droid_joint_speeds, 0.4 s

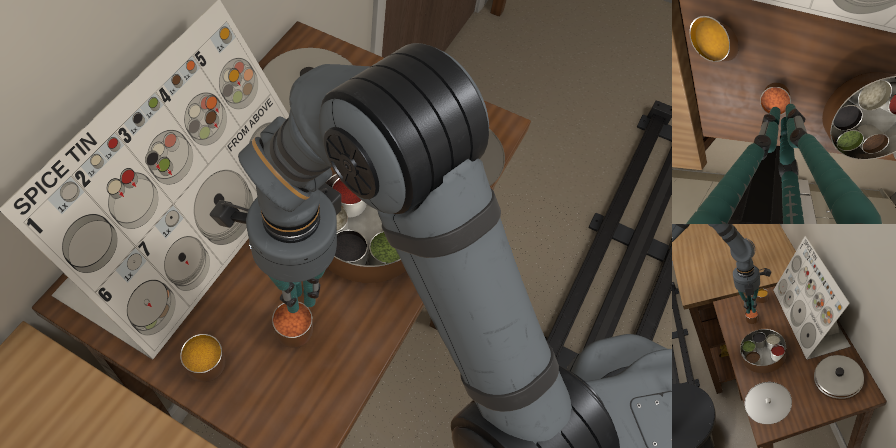R joints -41 60 33 117 -9 34 100, 491 -8 83, 0 -1 -100, 79 -61 0, 12. Torso joints 805. Camera 240 318 914, 27 -46 -85, -86 -52 0

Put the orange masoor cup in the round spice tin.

[-0.06, -0.02, 0.07, -0.01, 0.02, -0.07, 0.11, 0.91, 0.000]
